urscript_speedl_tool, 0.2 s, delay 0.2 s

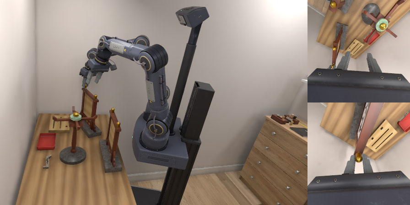R -358 533 1349, -18 98 8, -47 -1 -88, 19. L -250 395 1075, -28 95 11, -60 -8 -80, 45. Base. Camera 817, 8 39 92, 98 -20 0

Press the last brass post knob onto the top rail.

speedl(in_tool([0.003, -0.002, 0.015, 0.00, 0.00, 0.00]), a=5) # right
rq_move(255) # right
speedl(in_tool([0.000, 0.000, 0.000, 0.00, 0.00, 0.00]), a=5) # left
rq_move(150) # left
set_base([0.000, 0.000, 0.00])
